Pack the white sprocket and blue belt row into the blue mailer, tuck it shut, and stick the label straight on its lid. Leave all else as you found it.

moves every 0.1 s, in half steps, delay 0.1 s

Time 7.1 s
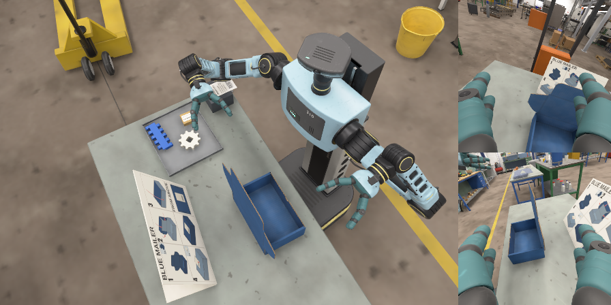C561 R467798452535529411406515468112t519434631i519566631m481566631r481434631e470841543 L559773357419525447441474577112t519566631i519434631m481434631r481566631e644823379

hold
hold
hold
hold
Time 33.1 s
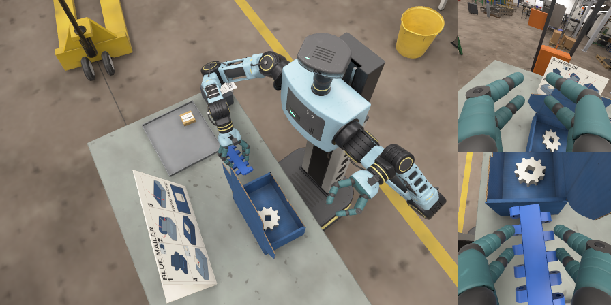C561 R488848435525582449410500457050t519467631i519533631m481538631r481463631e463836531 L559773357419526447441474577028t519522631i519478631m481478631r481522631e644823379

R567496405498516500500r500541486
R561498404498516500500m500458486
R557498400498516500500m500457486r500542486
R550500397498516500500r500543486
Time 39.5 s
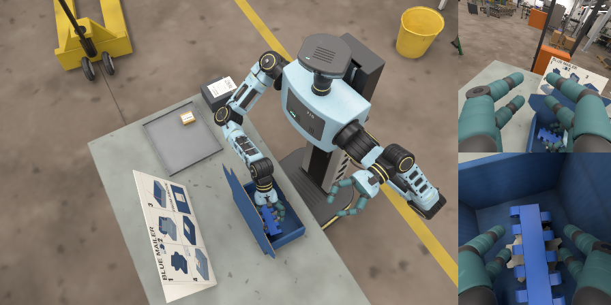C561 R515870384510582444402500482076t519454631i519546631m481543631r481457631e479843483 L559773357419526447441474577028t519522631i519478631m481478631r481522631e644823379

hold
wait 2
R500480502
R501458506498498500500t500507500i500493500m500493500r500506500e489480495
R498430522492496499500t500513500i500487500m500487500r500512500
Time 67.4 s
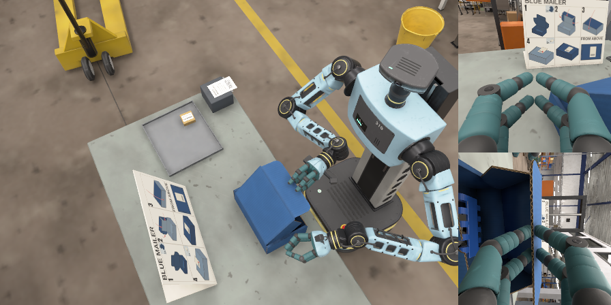C561 R538833400423506437495400497000t519492630i519506630m481508630r481494631e545854498 L527838344408538490486492599001t518508631i519491631m481493631r481507631e651835341

L411464559544518439500t500496501i500504501
L417474572544516439500t500499499i500503499m500504498r500495498
L429488577546514439500t500493497i500511495m500512495r500487494
L439502576546510441500t500496498i500506497m500508497r500492497
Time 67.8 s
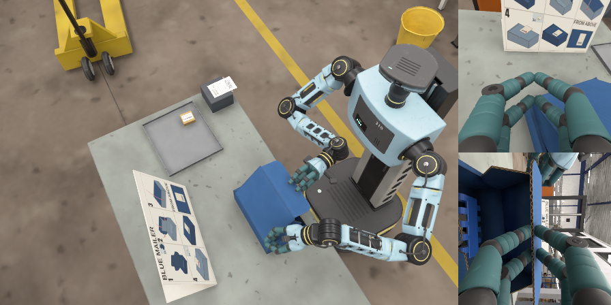C561 R538833400423506437495400498000t519492630i519506630m481508630r481494631e545854497 L512835354428568513487468594000t518506631i519493631m481494631r481506632e620830344

L451518575549506443500
L459532574549504445500i500505498
L470536565544502454500m500507497r500494497
L479534550533500465500t500497499i500505498m500506497
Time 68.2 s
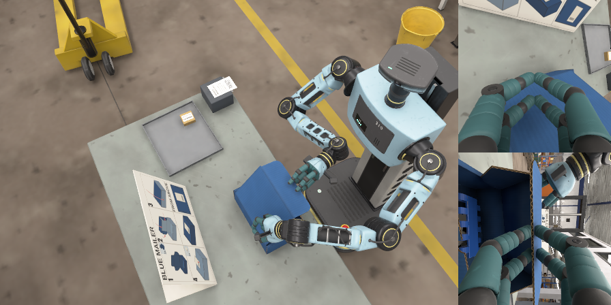C561 R538833400423506437495400498000t519492630i519506630m481508630r481494631e545854497 L504840367455580539476447581000t518506631i519493631m481494632r481506632e600823356

L489524533520498478500
L496512517509498489500
L501504506
Lr500494497
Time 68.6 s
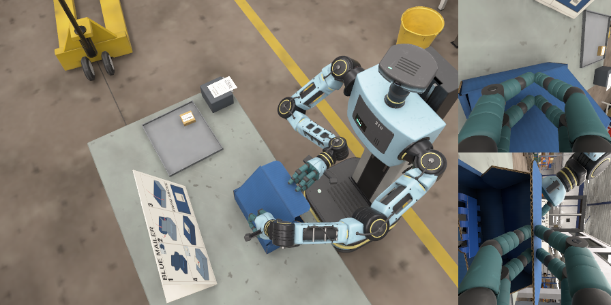C561 R538833400423506437495400498000t519492630i519506630m481508630r481494631e545854497 L502843371463580547470442576000t518506631i519493631m481494631r481506632e595820360

L502500502500500500500i500504498
Lt500498498m500505497r500495497
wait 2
Lm500505498
hold
L500498500r500495498
hold
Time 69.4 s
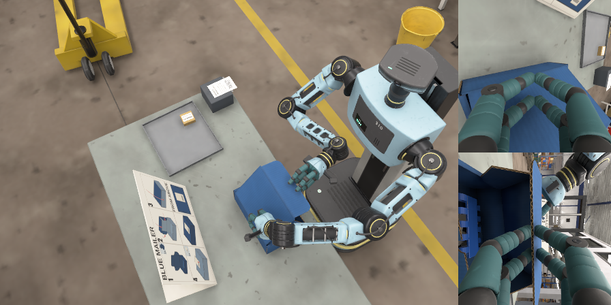C561 R538833400423506437495400498000t519492630i519506630m481508630r481494631e545854498 L502843371463580547470442576000t518506630i519493631m481494631r481506631e595820360

Lm500504498
Lr500496498
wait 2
L506502503
L511504505i500503498
Rm500481490r500521487 L515508509
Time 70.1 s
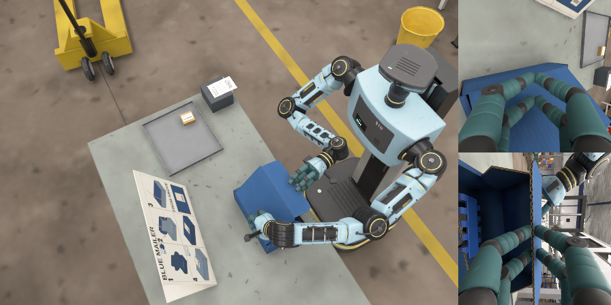C561 R538833400423506437495400498000t519492630i519506630m481508630r481494631e545854498 L503843371463580547470442576000t518506630i519493631m481494631r481506631e596821360

L517510508
L515512509
L513510509
R500502502498500502500 Lr500496498
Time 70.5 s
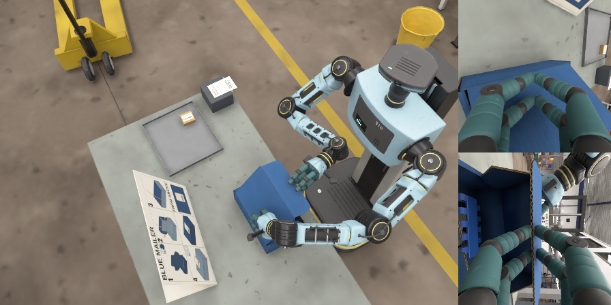C561 R538833400423506437495400498000t519492630i519506630m481508630r481494630e545854498 L505845372463580547470442576000t518506630i519493630m481494631r481506631e598824358

R500508502497500506500 L506502503
R498516500495500511500e495498515
R496524500493498515500e496498518
R492530499492500519500e498500520 L502500504t500498499m500503498r500496498
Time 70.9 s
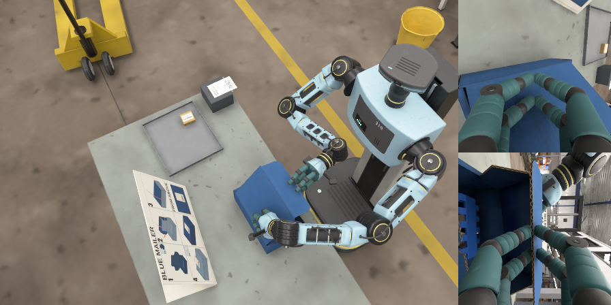C561 R538834400423501436499400500000t519492630i519506630m481508630r481494630e544854499 L506846373463580547470442576000t518506630i519493630m481494631r481507631e598825358

R490532497492500519500e500502518 L504502504
R489530495491500515500
R489528495493498513500i500481489
R490522497495498509500 L504502504
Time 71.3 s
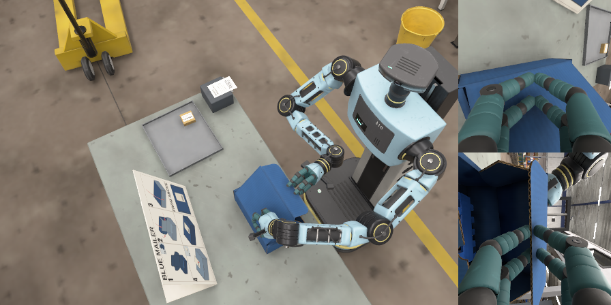C561 R537839399423488437510401506000t518491630i519505630m481509630r481494630e545855502 L506846373463580547470442576000t518506630i519493630m481494630r481507631e599825358

R492516499 Lr500497498
hold
R496504498500500500500i500482491r500520488 Lm500502499
hold
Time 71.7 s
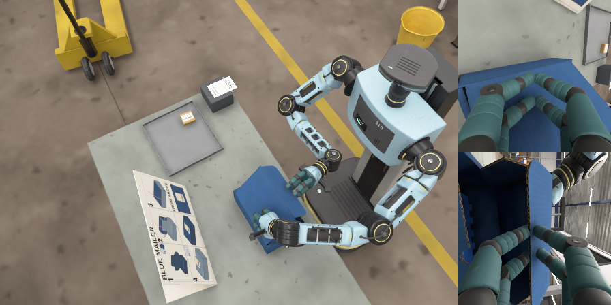C561 R536841399424484437514401508000t518490631i519505630m481509630r481494630e545855502 L506846373463580547470442576000t518506630i519493630m481494630r481507630e599825358

R498502500 Lt500499500
hold
R498502500502498496500t500511495i500487493m500485494r500516491
R498502500501498494500t500504498i500495498m500495498r500506497 Lt500498499
R498504500505500489500t500499500i500501500m500501500r500499500 L502500502500498500500
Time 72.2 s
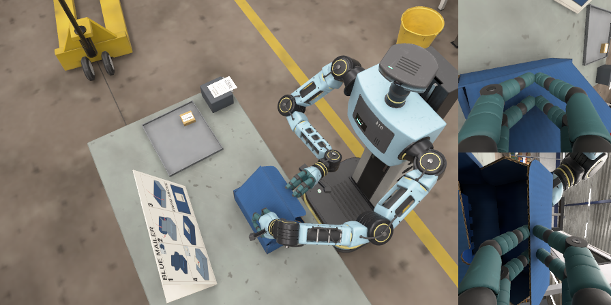C561 R536841399424484437515401507000t518490631i519505630m481509630r481494631e545855502 L506846373463580547470442576000t518507631i519493630m481494629r481507630e599825358

R496508498508502481500t500497500i500503500m500503500r500497500
R496510498512504475500t500496500i500505500m500505500r500495500 L502500504
R498514498517506466500t500494499i500510500m500508500r500490499 L503500506496500502500
R498518500522508458500t500495500i500511501m500508501r500490500e507504471 L505502508494500503500
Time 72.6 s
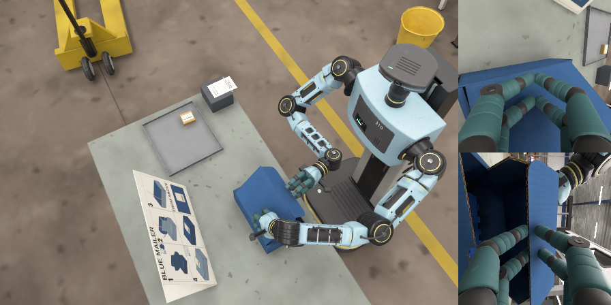C561 R535843398422493438506400503007t518486631i519508630m481513630r481490631e546855501 L506846373462580546469442575000t518506630i519493630m481494629r481507630e599826358

R498520500526510453500t500498500i500507501m500506501r500494500e508502463 L505502510490500505500
R498522500527512449500m500503501r500498500e512502457 L505504514491498507500
R498522498529510449500t500501500m500501501r500501500e515500452 L506506516487498509500m500501500r500497499
R500522500529510449500m500499501r500501500e515498450 L508508517485498512500
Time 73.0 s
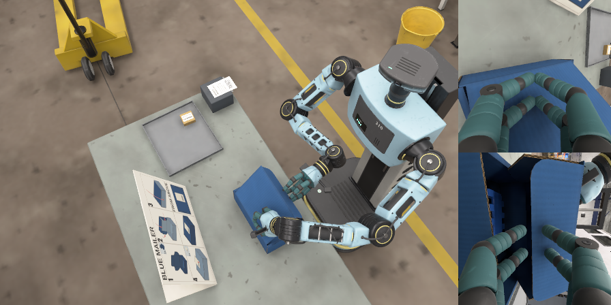C561 R535848398421528445475404487020t518482631i519517631m481523631r481482631e548856493 L507846374459581541471445578000t518506630i519493630m481494629r481507630e601828356

R502524502528506455500 L508510519485498514500
R504524502522504460500m500498500 L508510521483498514500
R506526503519502466500 L506512523481498514500e523514488
R511526507513502473500m500500501 L506512523481498516500
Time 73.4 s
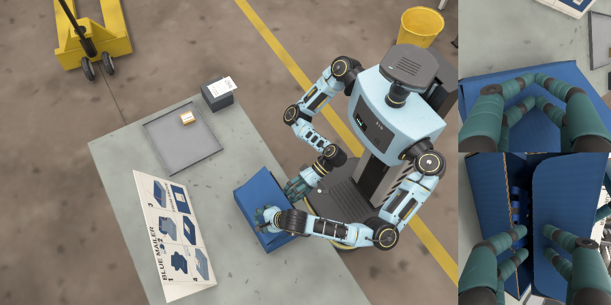C561 R536853399431556455450417474019t518483631i519517631m481519631r481483631e551856487 L508847376452581532474451583000t518506630i519493630m481494629r481507630e606831354

R513526511510500479500 L509514525481496516500
R515522511508500483500 L508514523481496516500
R513516509505500489500 L506512522485496512500
R509510507503500494500m500505502 L504512516489498507500
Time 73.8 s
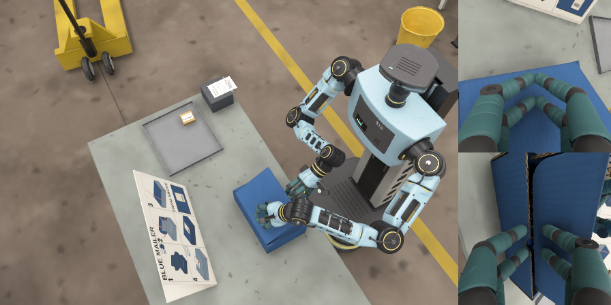C561 R538857400438567459441426469019t518483631i519517631m481515630r481483631e553857486 L508849379444580522476458588000t518506630i519493630m481495629r481508630e609833353

Rm500506502
Rm500507502 L501508508
hold
R498498502500500500500m500508501 L501506506500500500500
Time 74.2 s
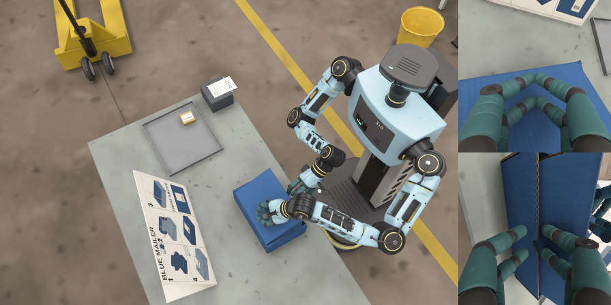C561 R539859401440569460439428467019t518483631i519517631m481516631r481483631e554858486 L509849380441579518476462590000t518506630i519493630m481495629r481508630e610834352

hold
Rm500509501 L501504506
Rm500509502 L501496508
Rm500509502 L505484508502500498500
R498498500m500509502 L515476515
Rm500508502 L530474517502498500500
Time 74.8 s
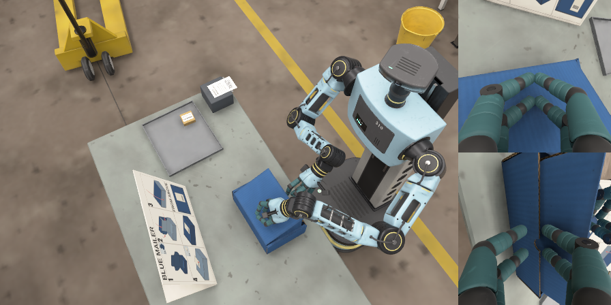C561 R539859401440569460438428467019t518483631i519517631m481521631r481483631e554858486 L509848381442579518476462589000t518506630i519493630m481494630r481507630e610834352

Rm500503501 L538478522m500502499
R502498502m500501501 L540488522498498502500
Rm500499500 L532504523496500502500
R502498504t500497500i500503500m500502500r500497500 L522518520492498505500
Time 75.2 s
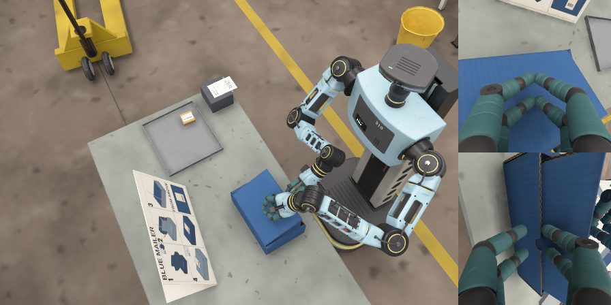C561 R539858401440569460439428467019t518483631i519517631m481523632r481483631e554858486 L516845385440578517476462589000t518506630i519493630m481494630r481507630e613834350

R513486511m500501499 L516528519491498507500
R526472518m500501499 L514532517491498507500
R534462523m500497499 L511532513
R534462523 L511532511
